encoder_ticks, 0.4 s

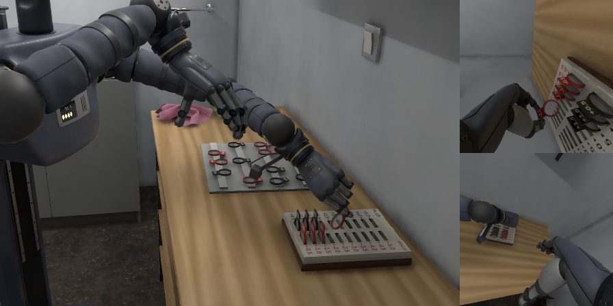R joints 107 40 -77 116 -104 97 -107, 495 -120 314, 0 0 -100, 100 0 0, 96, tips 15 -12 123, 21 106 124, 4 106 125, -13 107 122, -28 104 102. L joints 73 19 -78 73 35 -43 -14, 747 39 103, 68 29 -68, -40 91 -1, 8, tips 15 -30 124, 15 -63 125, 7 -44 64, -10 -41 58, -22 -41 53. Torso joints 639. Base. Camera 782 -933 627, -27 88 -39, 95 30 3
3260,2507,1177,3369,865,3148,831,96,15,-12,123,21,106,124,4,106,125,-13,107,122,-28,104,102,2875,2265,1157,2874,2446,1559,1888,8,15,-30,124,15,-63,125,7,-44,64,-10,-41,58,-22,-41,53,639,0,0,2048

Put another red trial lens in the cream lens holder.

3260,2507,1177,3369,865,3147,831,96,15,-12,123,21,106,124,4,106,125,-13,107,122,-28,104,102,2868,2256,1157,2867,2420,1564,1898,0,16,-37,122,16,-57,124,7,-44,64,-10,-42,58,-21,-41,52,639,0,0,2048
